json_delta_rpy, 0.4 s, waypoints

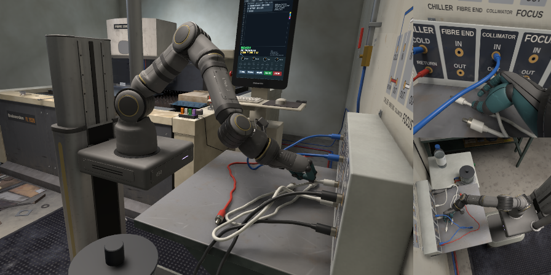R 590 -16 42, 27 62 -74, 95 -29 11, 6, tips 13 26 104, 13 53 105, 5 37 62. Base. Camera 633 -671 318, -41 87 -28, 90 44 3

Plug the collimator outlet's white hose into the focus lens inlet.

{"arm": {"position": {"x": 8.6, "y": 18.0, "z": -14.9}, "thumb": {"thumb_x": 0.3, "thumb_y": -0.7, "thumb_z": 0.0}, "index": {"index_x": 0.0, "index_y": 0.6, "index_z": -0.1}, "middle": {"middle_x": -0.1, "middle_y": 0.1, "middle_z": -0.6}}, "base": {"forward": 0.1, "left": 0.1, "turn_left": 0.0}}
